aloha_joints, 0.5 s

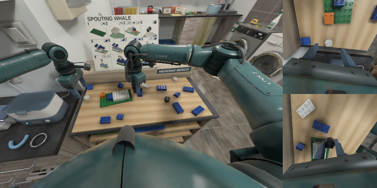R joints 90 17 -91 87 -90 89 -50, 475 -28 96, 0 0 -100, -87 -50 0, 30. L joints 89 50 -90 91 89 -89 -55, 504 266 94, 0 -1 -100, -99 12 0, 73. Torso joints 398. Base. Head -7 48. Camera 107 -10 464, 66 -9 -74, -13 -99 0
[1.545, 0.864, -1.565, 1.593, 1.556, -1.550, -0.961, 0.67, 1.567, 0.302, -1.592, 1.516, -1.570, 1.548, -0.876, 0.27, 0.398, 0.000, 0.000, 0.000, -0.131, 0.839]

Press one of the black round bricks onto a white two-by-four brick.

[1.544, 0.864, -1.565, 1.593, 1.556, -1.550, -0.961, 0.67, 1.542, 0.069, -1.605, 1.276, -1.593, 1.525, -0.892, 0.00, 0.398, 0.000, 0.000, 0.000, -0.130, 0.838]
